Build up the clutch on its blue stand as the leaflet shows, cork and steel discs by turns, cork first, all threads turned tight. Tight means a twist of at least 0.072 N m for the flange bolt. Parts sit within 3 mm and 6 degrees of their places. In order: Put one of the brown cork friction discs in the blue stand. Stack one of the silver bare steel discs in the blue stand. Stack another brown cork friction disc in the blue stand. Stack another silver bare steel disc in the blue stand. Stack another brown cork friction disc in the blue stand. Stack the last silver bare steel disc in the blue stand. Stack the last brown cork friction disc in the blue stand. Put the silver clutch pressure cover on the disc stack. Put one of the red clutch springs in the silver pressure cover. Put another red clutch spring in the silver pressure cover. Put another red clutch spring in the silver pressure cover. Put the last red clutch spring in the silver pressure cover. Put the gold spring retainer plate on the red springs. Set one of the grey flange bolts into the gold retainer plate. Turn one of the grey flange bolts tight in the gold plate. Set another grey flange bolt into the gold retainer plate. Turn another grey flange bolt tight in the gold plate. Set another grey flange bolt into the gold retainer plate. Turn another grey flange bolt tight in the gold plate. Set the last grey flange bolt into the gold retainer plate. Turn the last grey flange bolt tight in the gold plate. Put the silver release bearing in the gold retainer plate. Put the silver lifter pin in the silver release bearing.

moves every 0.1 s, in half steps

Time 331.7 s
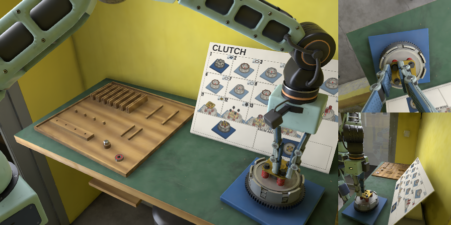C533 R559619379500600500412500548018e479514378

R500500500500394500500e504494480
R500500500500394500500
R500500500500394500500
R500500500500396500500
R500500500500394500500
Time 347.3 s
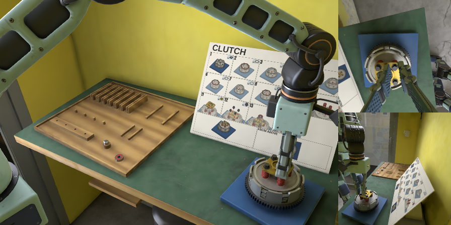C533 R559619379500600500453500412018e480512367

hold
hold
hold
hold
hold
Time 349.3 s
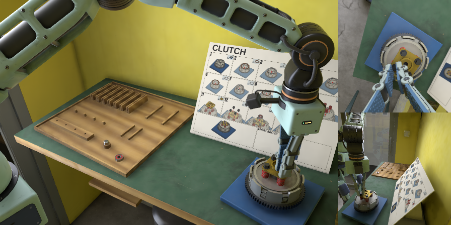C533 R559619378500600501503499600009e478518386

R500500500500606500500
R500500500500606500500e498520527
R502500501500608500500
R502500501498608501500
R502500501498608499500
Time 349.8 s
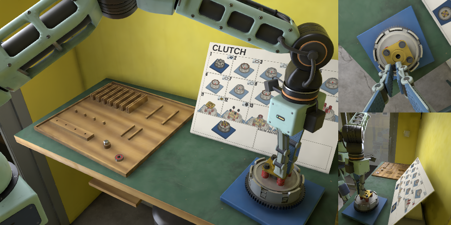C533 R559619378499600500587500550009e477523392

R500500500498606499500
R500500500500606500500
R500500500500606500500e498520520
R502500501498606499500
R502500501498606499500
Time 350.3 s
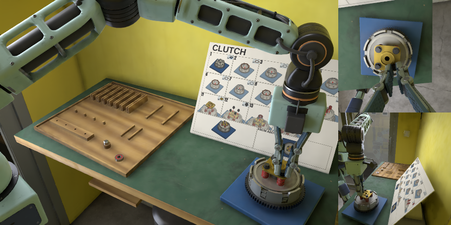C533 R559619378499600500588501453009e477528397

R502500501499608498500
R502500501499584498500
R502500501500538500500
R502500501500510500500
hold
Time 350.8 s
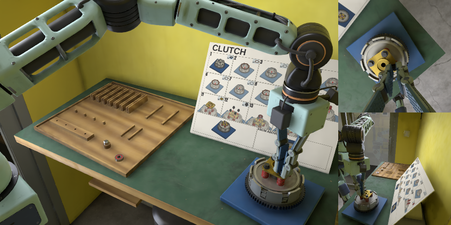C533 R559619378499600500547501412009e477530399

hold
R502500501500498500510
R502500501500498500509
hold
hold
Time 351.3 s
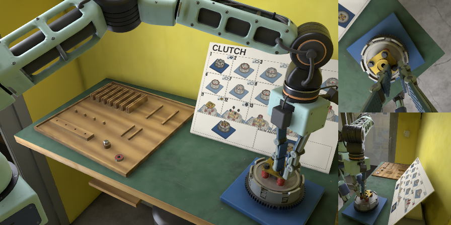C533 R560619379499600500548501412018e477530399

R498502499500476500500e497500503
R498500499500432500500
R500500500500402500500
R501502498500394500500
R500500500500394500500e500484485
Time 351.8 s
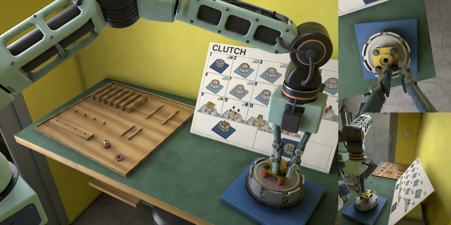C533 R560619379500600500591500458018e477527397

R498500499500394500500
R500500500500394500500
R501500498500392500500e503484482
R500500500502394501500
R499500502502394501500
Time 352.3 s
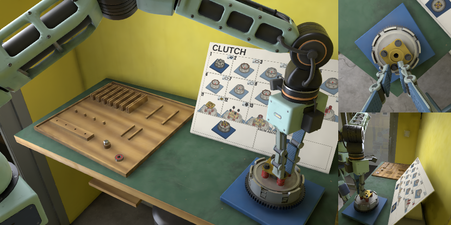C533 R560619378500600500584500555018e477522392

R500500500500396500500
R500500500500394500500e503488484
R500500500500396500500
R500500500500394500500
R500500500500394500500
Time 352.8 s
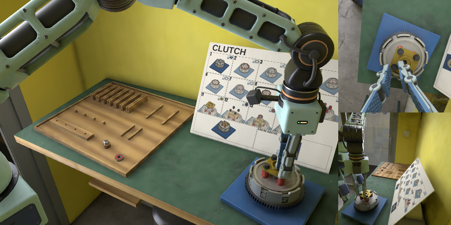C533 R559619379500600501500499600018e478518386

R500500500500392500500
R500500500500394500500
R500500500500394500500
R500500500500394500500e503492482
R500500500500394500500
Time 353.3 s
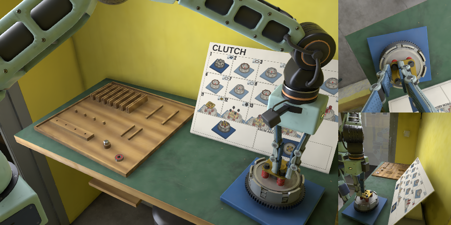C533 R559619378500600501415500553018e479515379

R500500500500396500500
R501500498500394500500
R500500500500392500500
R499500502500392500500
R498500499500394500500
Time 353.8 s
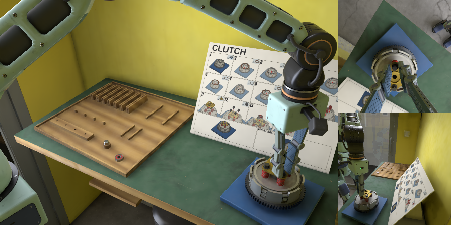C533 R559619379500600500406500466018e480513372

R500500500500394500500e502496478
R500500500500418500500
R500500500500462500500
hold
hold
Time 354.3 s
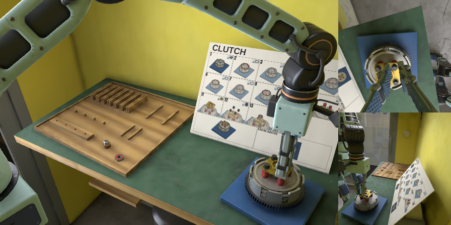C533 R559619378500600500448500414018e480512368

hold
R500500500500500500488
hold
hold
hold
hold
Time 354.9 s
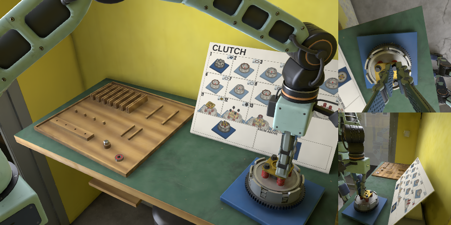C533 R559619379500600500448500414009e480512368

hold
R500500500500524500504
R500500500500568500500
R500500500500598500500
R500500500500610500500
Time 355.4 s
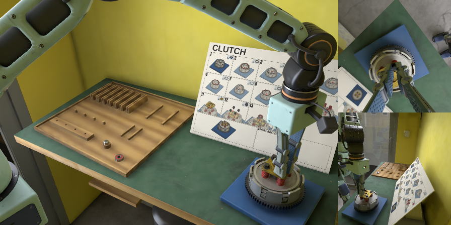C533 R559619378500600501411500454009e480513371

R500500500500608500500
R500500500500608500500e496510534
R500498500500608500500
R500498500498608499500
R500498500498610501500
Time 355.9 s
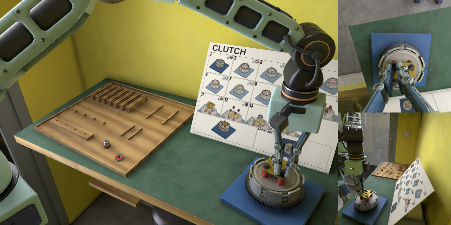C533 R559619378500600500415500553009e478515379

R500498500499610502500
R500498500500608500500
R500498500498608499500
R500498500498608499500e495516530
R500498500498610499500
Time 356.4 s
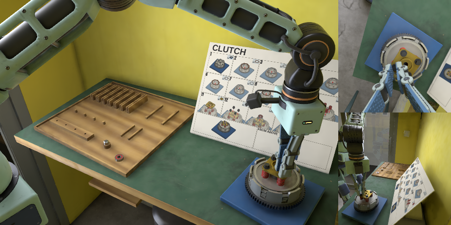C533 R559619379499600500502500600009e478518386

R500498500498608499500
R500498500500610500500
R501498498501608498500
R501498498498608499500e497518526
R501498498498610499500
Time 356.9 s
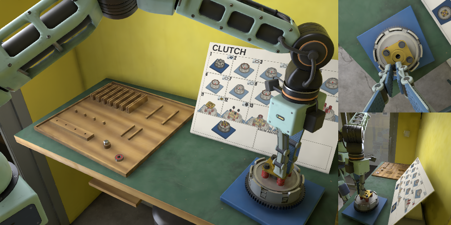C533 R559619379499600501587500549009e477522392

R500498500498608499500
R500498500498610499500
R501498498498608499500
R501498498500596500500e497518518
R501498498500578500500
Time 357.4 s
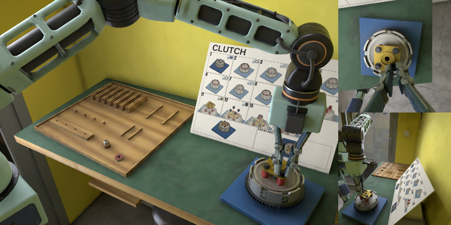C533 R559619378499600501590501456009e477527396

R500498500498564499500
R500498500498562499500
R500498500498562499500
R500498500500560500500
R500498500500546500500
